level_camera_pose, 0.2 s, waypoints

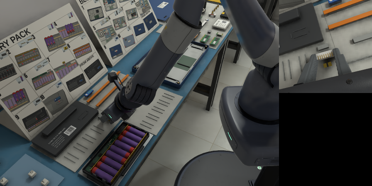R -114 662 615, -50 79 34, 55 -1 83, 35. Camera 687, -1 68 74, 100 1 0
R471666404450579534555499583035

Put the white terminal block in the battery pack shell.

R471664404458586529555499583001
